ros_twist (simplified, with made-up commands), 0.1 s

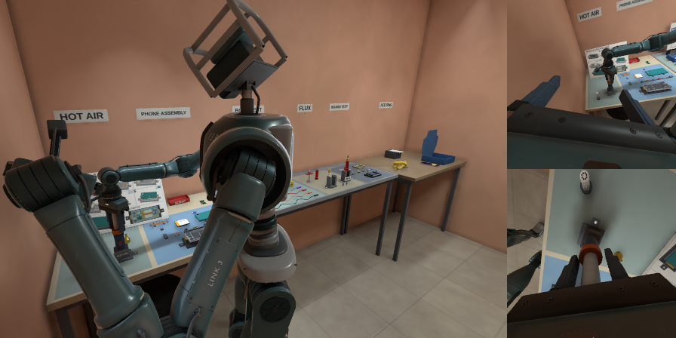R 522 -226 138, 1 -1 -100, 85 -53 1, 48. L 422 174 470, 44 -86 -25, -85 -31 -43, 110. Base. Camera 92 691 637, -11 -95 -29, -99 12 0

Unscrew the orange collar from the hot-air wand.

right_twist: {linear: {x: 0.000, y: 0.000, z: 0.000}, angular: {x: 0.00, y: 0.00, z: 0.97}}
right_gripper: {position: 0.033}
left_twist: {linear: {x: 0.000, y: 0.000, z: 0.000}, angular: {x: 0.00, y: 0.00, z: 0.00}}
left_gripper: {position: 0.110}
cmd_vel: {linear: {x: 0.000, y: 0.000}, angular: {z: 0.00}}
